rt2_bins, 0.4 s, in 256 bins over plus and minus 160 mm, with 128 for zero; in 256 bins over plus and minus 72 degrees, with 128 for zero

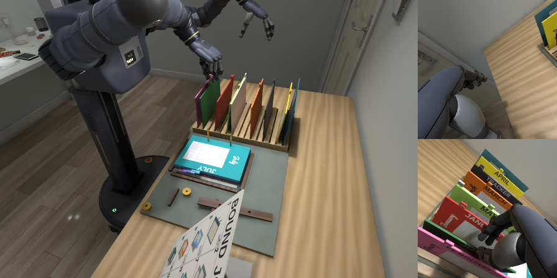R 404 34 190, 0 0 -100, 100 -5 0, 7, tips 15 36 125, 24 57 125, 7 58 126, -10 41 66, -22 39 60. L 514 325 249, 0 0 -100, -100 0 0, 96, tips 15 12 123, 21 -106 124, 4 -106 125, -12 -107 122, -28 -104 102. Base. Camera 634 -723 578, -23 72 -65, 96 29 -2

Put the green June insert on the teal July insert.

0 128 127 123 128 128 128 236 128 128 128 128 128 128 128 128 128 128 128 128 128 128 128 128 128 128 128 128 128 0 128 128 128 128 128 128 128 128 128 128 128 128 128 128 128 128 128 128
